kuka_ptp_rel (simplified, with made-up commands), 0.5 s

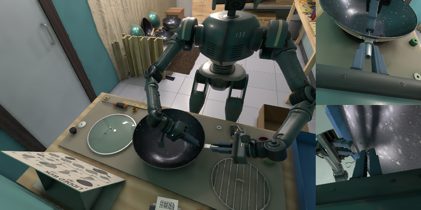R joints 63 22 -63 57 -62 66 -162, 580 -21 94, -3 86 -50, -8 -50 -86, 7. L joints 61 29 -64 59 -52 66 -82, 579 66 104, 0 -91 -42, -100 0 0, 14. Torso joints 349. Base. Camera 1004 55 748, -63 -35 -69, -40 91 -10

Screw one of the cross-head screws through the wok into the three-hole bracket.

R: PTP_REL {A1 -0.15, A2 -1.16, A3 -0.23, A4 -0.74, A5 -0.35, A6 -0.63, A7 -0.09}
R: GRIP(4.9)
L: GRIP(0.0)
